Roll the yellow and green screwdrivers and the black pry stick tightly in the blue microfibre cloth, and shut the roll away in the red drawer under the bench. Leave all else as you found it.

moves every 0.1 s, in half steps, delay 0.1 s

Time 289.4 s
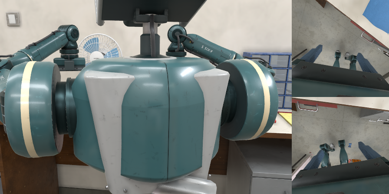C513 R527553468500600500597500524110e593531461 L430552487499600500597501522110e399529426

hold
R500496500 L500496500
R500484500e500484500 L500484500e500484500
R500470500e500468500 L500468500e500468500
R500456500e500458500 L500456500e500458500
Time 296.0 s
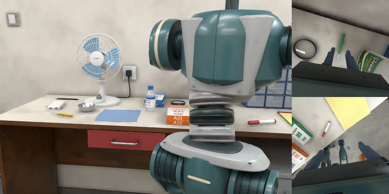C513 R646524499500600500586500449110e689503447 L578578616510597520599491490034e513523557

L513540513
L513550513
L508544512500502500500
L505534507
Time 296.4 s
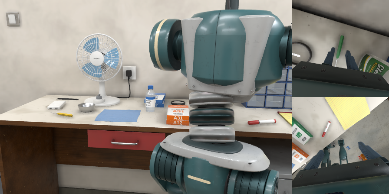C513 R646524499500600500586500449110e689503447 L580586618510598519599491490034e518525557

L503524503
L500520500
L498518500
L500516500
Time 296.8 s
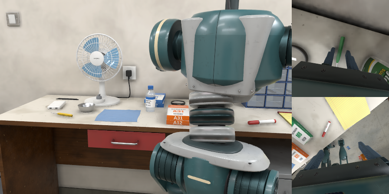C513 R646524499500600500586500449110e689503447 L581591619511598519599491489034e521528556

L500514500
L500510500
L500508500
hold
hold
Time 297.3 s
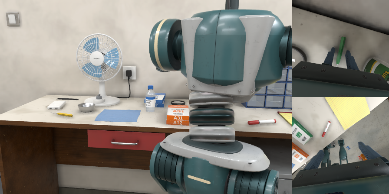C513 R646524499500600500586500449110e689503447 L580593619511597520599491489034e521529556

L500502500
L500498500500500500494
hold
L500498500500500500494
hold
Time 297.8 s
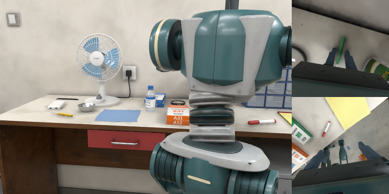C513 R646524499500600500586500449110e689503447 L580593619510598520599492489028e521529556

L502500500500500498494
hold
L500500500500500500494
hold
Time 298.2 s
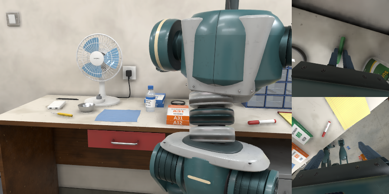C513 R646524499500600500586500449110e689503447 L581593619511597520599491489017e521529556

L500500500500500500495
hold
L500500500500500500496
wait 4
L500476500e495482505
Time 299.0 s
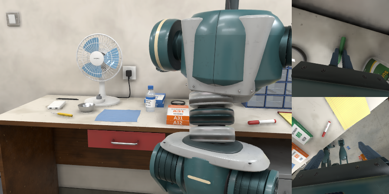C513 R646524499500600500586500449110e689503447 L581593619511597520599491489013e521529556

L496450499
L480428489500504500500
L462420477498508500500
L436422465496512499500
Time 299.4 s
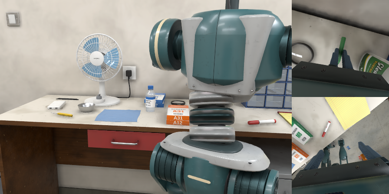C513 R646524499500600500586500449110e689503447 L578581617511597520599491487013e517524557

L418430455494518501500
L406436451494520501500
L405438448494520501500
L403442448494520501500e401466466
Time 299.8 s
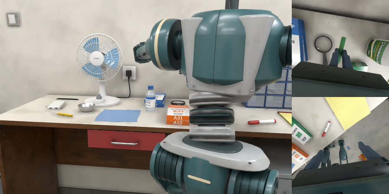C513 R646524499500600500586500449110e689503447 L560566608513598515596491475013e495519555

L403444448493522503500e407466459
L401448448495524503500
L399452447497524503500
L395456448498528502500
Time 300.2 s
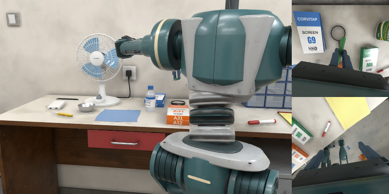C513 R646524499500600500586500449110e689503447 L542556598514598511592491462013e475512546

L393460448500532502500
L392468450502534502500
L390476451503536503500
L388486453506542501500
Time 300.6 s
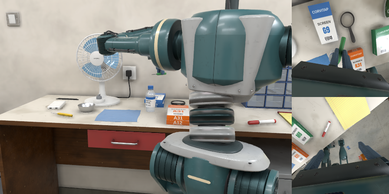C513 R646524499500600500586500449110e689503447 L516547585515599508579493440013e458508531

L388498453508546500500
L390512449508548500500e451482395
L395524448506550499500e463490400
L403542446506552499500
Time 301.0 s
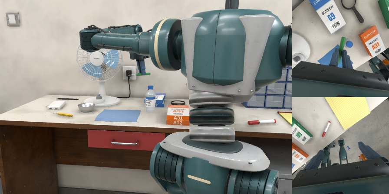C513 R646524499500600500586500449110e689503447 L495547576518598508558496419013e445503508

L410560445504552501500
L422574446502552500500
L431582450502550500500
L442580455502544502500
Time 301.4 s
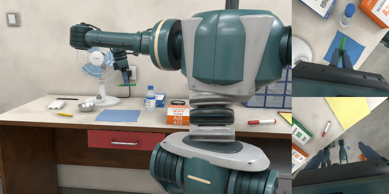C513 R646524499500600500586500449110e689503447 L474562563521598503518499402013e441501490

L453570461502536502500
L472556478502520500500e499510487
L490542492500508500500
L498524500
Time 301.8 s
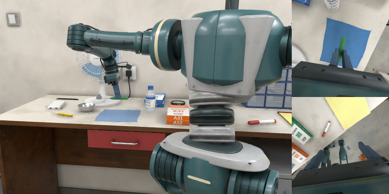C513 R646524499500600500586500449110e689503447 L466576556521598499497500400013e440502485

hold
hold
hold
hold
L505514505
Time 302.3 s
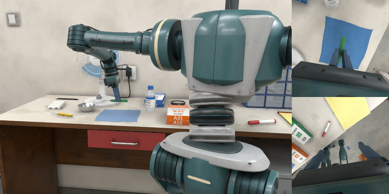C513 R646524499500600500586500449110e689503447 L465578556521598499497500400013e440502485

L510530510
L513542513502498500500
L512544511
L509540506
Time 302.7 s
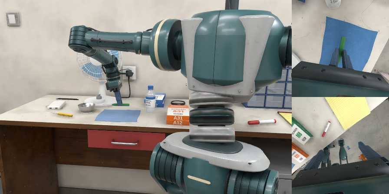C513 R646524499500600500586500449110e689503447 L468585558521598500497500400013e440503489

L507534504
L504526501
L500520500500500500510
L498512500500500500507
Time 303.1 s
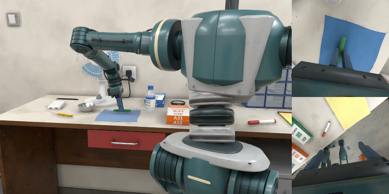C513 R646524499500600500586500449110e689503447 L469591559521598500497500400013e441504493

hold
hold
hold
hold
L500474500500500500514
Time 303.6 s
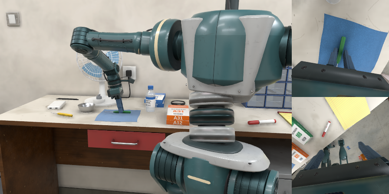C513 R646524499500600500586500449110e689503447 L469592559521598500497500400020e441504494

L502448500
L507426506505500503500e496496471
L512418513510500508500e496498471
L513432517512498509500
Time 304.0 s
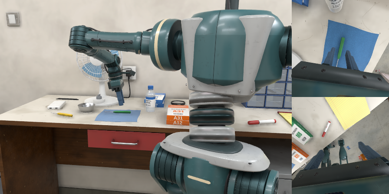C513 R646524499500600500586500449110e689503447 L470580560519598503497503400034e440503490

L513456517513498507500
L508478512
L503492505502500502500
hold
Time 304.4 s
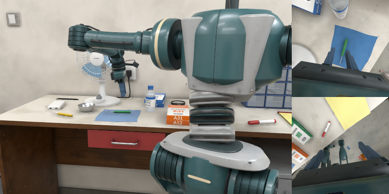C513 R646524499500600500586500449110e689503447 L472572563514598510498510401034e440502487

hold
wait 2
L500502500
L498502500
hold
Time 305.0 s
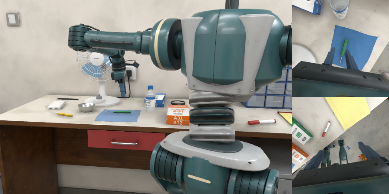C513 R646524499500600500586500449110e689503447 L472572563514599509498510401034e440502487

hold
hold
B499501500
B498503500
L500500500 B496505499
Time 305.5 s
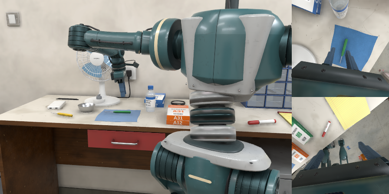C513 R646524499500600500586500449110e688503447 L471572562514599509498510401034e440502487

B493508498
B491510498
B489513497
B488516497
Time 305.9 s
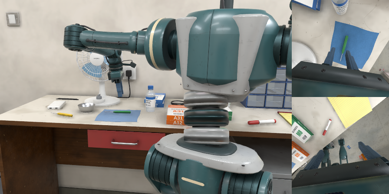C513 R642524498500600500586500448110e684503446 L467572562514599509498510401034e436502487

B486518496
B484520496
B481523495
B480525495
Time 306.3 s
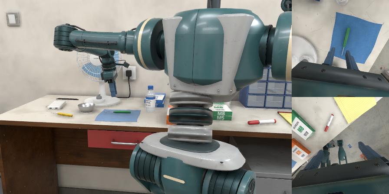C513 R632524496500600500585500447110e675503443 L458572562514599509496510401034e427502487

B478527494
B477529494
B476531493
B474533493
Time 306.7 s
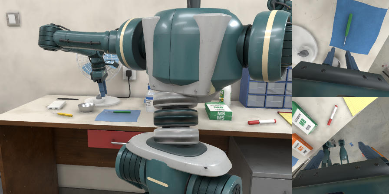C513 R617524492500600500584500446110e660503439 L445572562514599509495510401034e413502488

B473534493
B472535492
B471536492
B470538492
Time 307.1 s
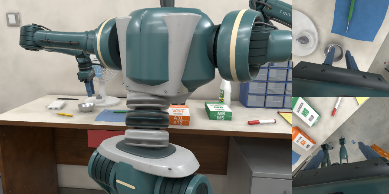C513 R602524489500600500583500444110e641503435 L431572562514599509493510401034e395502489

B469539492
B469539492
B469539491
B468540491
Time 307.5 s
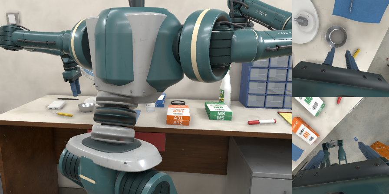C513 R582524486500600500581500442110e620503430 L413572563515599508490510401034e375502490

B468541491
B468540492
B468540492
B469539492
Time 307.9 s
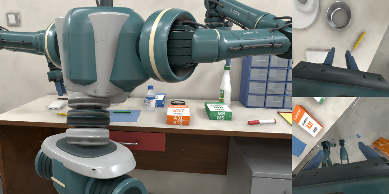C513 R558524482500600500580500440110e597503426 L391572564515599508487510401034e355502492

B469539491
B470538491
B470537492
B471536493
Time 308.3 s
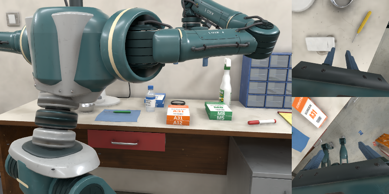C513 R538524479500600500578500437110e575503422 L373572566515599507485510402034e334502495

B472535493
B474534493
B475532493
B476530493
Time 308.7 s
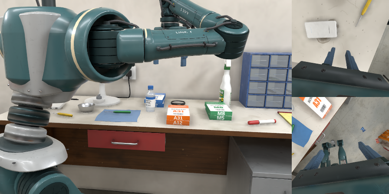C513 R519524478500600500577500436110e555503420 L357572568515599507483510402034e316502498

B477528494
B479526495
B481524495
B483522495
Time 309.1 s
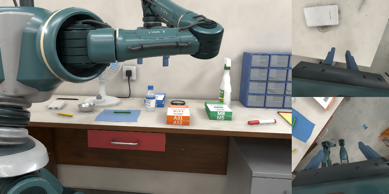C513 R505524477500600500576500434110e539503418 L344572569515599507481510402034e301502500

B484520495
B486517496
B488514497
B491512498
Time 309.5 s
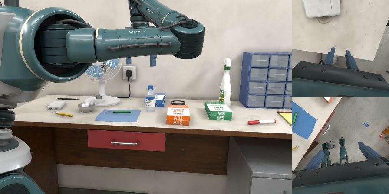C513 R495524476500600500575500433110e528503417 L335572571516599507479510403034e291502502

B493509498
B495507498
B496504499
hold
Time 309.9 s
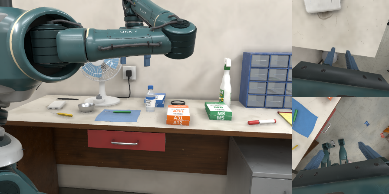C513 R490524476500600500574500433110e522503416 L331572571515599507479510403034e286502503

hold
hold
hold
hold
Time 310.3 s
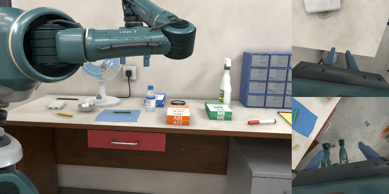C513 R490524475500600500574500433110e522503416 L331572571515599507479510403034e286502503

L512496519
L528492541498498502500
L541504566491496502500
L549520583484496500500
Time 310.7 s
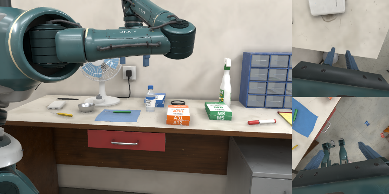C513 R490524475500600500574500433110e522503416 L335571577515599505480508402034e287503509

L557522594483496502500
L562518600489494506500
L568510603496492507500
L569502605500492510500
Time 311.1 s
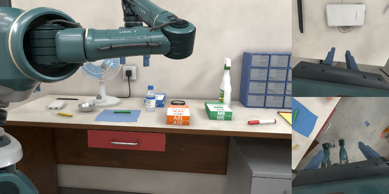C513 R490524475500600500574500433110e522503416 L347575598512599495484497401034e301507533

L567498605504492511500
L568496603508494512500e617512573
L561498593507494514500e624504560
L550502581506494511500
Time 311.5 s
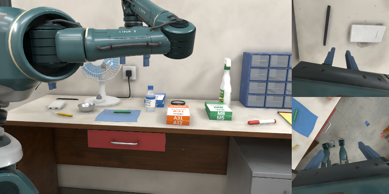C513 R490524476500600500574500433110e522503416 L362575620505600497489498401034e325511552

L526516549505496507500
L506528520
L494522507
hold
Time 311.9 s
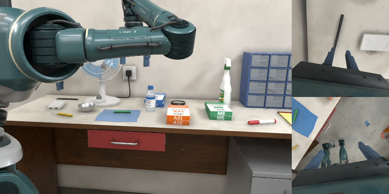C513 R490524475500600500574500433110e522503416 L367579629500600499491499400034e343514558

hold
hold
L513512507508502500500
L528526512515504499500
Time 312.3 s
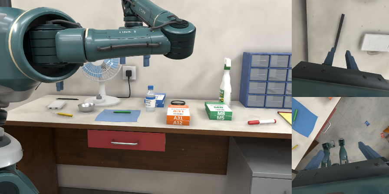C513 R490524475500600500574500433110e522503416 L367579629500600500491500400034e344514558

L534536514515504499500
L531538515515504499500
L522538511511502498500
L509536506
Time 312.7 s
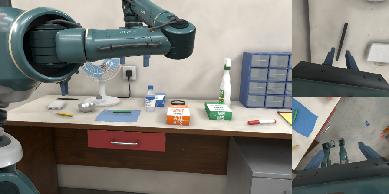C513 R490524475500600500574500433110e522503416 L374587632501599511488511401034e344517558

L502530502
L500522502
L500512500
hold
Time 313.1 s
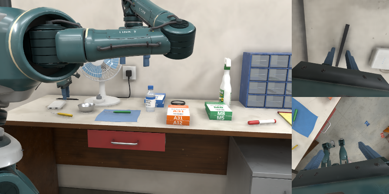C513 R490524475500600500574500433110e522503416 L375593633501599512488512401034e347520558

L500500500
L500500500500500500494
hold
L500500500500500500494
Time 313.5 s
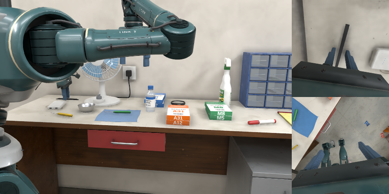C513 R490524475500600500574500433110e522503416 L375593633502599512488512401028e347520558

L500500500500500500494
L500500500500500500494
L500500500500500500494
L500500500500500500494
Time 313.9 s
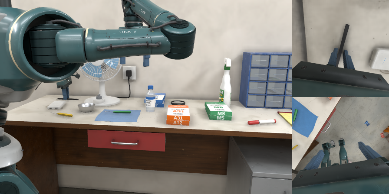C513 R490524475500600500574500433110e522503416 L375593633502599512488512401016e347520558

L500500500500500500494
L500500500500500500496
L500500500500500500497
hold
L500500500500500500497
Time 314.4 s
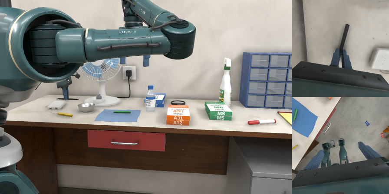C513 R490524475500600500574500433110e522503416 L375593633502599512488512401009e347520558

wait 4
L502498500
hold
hold
hold
L500476500
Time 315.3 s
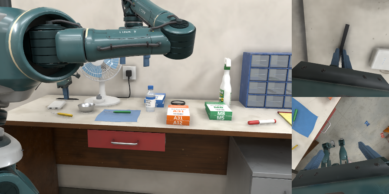C513 R490524475500600500574500433110e522503416 L375593633502599512488512401009e347520558

L500452498
L504436480504500499500
L509434459509500498500e421458485
L514446437513500499500
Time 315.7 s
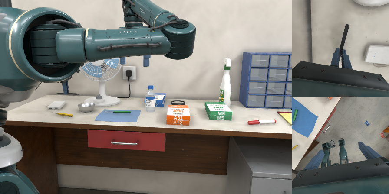C513 R490524476500600500574500433110e522503416 L376582630502599514488514402009e341516557

L517466422515500497500
L524478411515500495500
L538482404518500492500
L556486402523502489500
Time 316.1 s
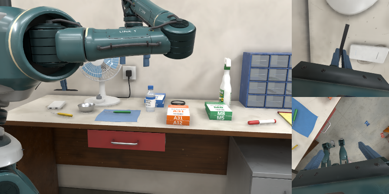C513 R490524475500600500574500433110e522503416 L380575613504596526489526404009e323510551

L577494410526504483500
L596500427527506477500
L610508446526506475500
L618512458519508478500
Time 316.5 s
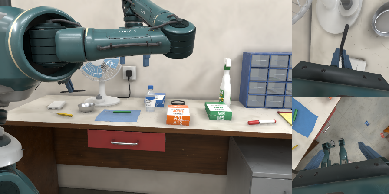C513 R490524475500600500574500433110e522503416 L398574595518587545491547412009e317510547

L619510463512506482500e570518536
L617506462503502488500e584512539
L616504458492500498500
L614502455480496506500
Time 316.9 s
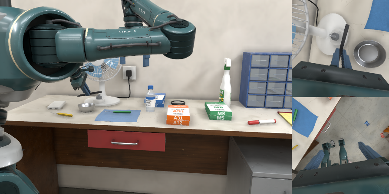C513 R490524475500600500574500433110e522503416 L423576587529582550494553416009e331514554

L611496451469492512500
L608494448461492518500
L608490446456492523500
L606492446454492525500
